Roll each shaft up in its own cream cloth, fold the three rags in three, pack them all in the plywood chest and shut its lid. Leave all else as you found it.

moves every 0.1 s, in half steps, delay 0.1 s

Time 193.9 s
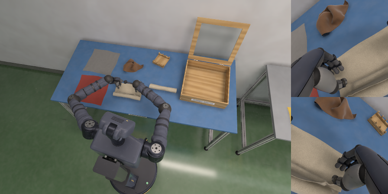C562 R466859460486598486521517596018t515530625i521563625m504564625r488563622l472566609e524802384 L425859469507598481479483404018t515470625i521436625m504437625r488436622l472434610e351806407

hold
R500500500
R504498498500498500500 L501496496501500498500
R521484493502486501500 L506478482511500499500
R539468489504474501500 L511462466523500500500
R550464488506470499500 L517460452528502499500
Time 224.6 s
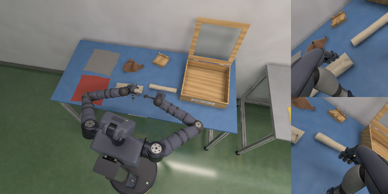C562 R512838423491599505532498595081t515499625i521595626m504595625r488594622l473595607e574798349 L464840439509600498468502405096t518511623i521394624m504393625r488394621l471396602e374814416

Lt555446489i503478488m500479495r499488496l498496497
Lt553419469i504471480m500468489r497474487l495493495
Lt517411453i504473478m500469484r496472484l491487489
Lt488434461i503484485m500476483r496475481l491487488
Lt479464478i502491491
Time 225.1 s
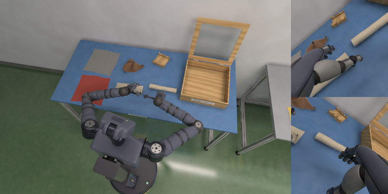C562 R512838423491599505532498595081t515499625i521595626m504595625r488594622l473595607e574798349 L464840439509600498468502405046t577421589i525362603m504358612r484365608l465386595e374814416

Lt487486492m500493493r499493493l497495494
Lt492495498m500497497l499497496
L493510502506498499500t495498500m500498498
L478530508518496499500t497498500
L467546513527494498500r500500499
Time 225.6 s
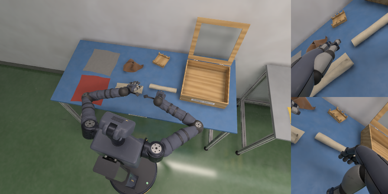C562 R512838423491599505532498595081t515499625i521595626m504595625r488594622l473595607e574798349 L463841440510600502469505405030t556397575i527356597m504347602r483355598l461378585e371816414

L465550513528492496500
L465548513528492496500t501500499r500500499
L467548513528492496500t501500500
L467550513528494496500t499500500
L465550513528494496500t499500500
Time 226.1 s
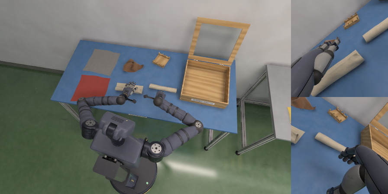C562 R512838423491599505532498595081t515499625i521595626m504595625r488594622l473595607e574798349 L454854444511595529476531408030t557397574i527356597m504347602r483355597l460378585e360823405

L466550514528492496500t501500500e472520471
L469552514528492496500t499499500e482522474
L477554513520494498500e487522477
L486556512508498499500t501500500r500500501e494518482
L491558511503500500500t498499500e500516487
